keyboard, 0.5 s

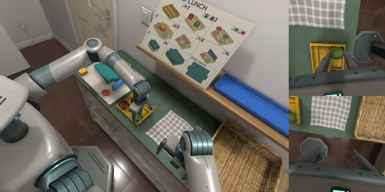R 186 636 129, 0 100 0, 72 0 -69, 128. L 44 778 425, 0 100 0, -54 0 -84, 53. Base. Camera 825, 9 80 60, 99 -11 0

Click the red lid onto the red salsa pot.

L> a1 r9 w1 q1 z14
